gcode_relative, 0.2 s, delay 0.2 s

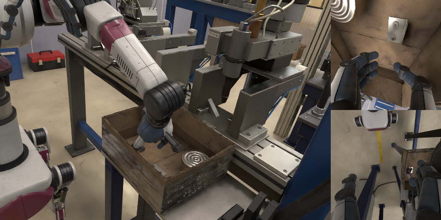R 451 90 1189, 0 0 -100, 0 100 0, 126, tips 0 -75 145, 23 74 147, 0 74 147, -23 74 147. L 614 304 882, -40 23 -89, -3 -97 -24, 32, tips 0 26 145, 23 -24 147, 0 -24 147, -23 -24 147. Camera 1066 -104 1349, -61 62 -49, 66 74 12

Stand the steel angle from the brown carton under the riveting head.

T2 G91 G1 X6.9 Y-2.7 Z0.5 A-2.8 B-2.5 C0.0 S32.6
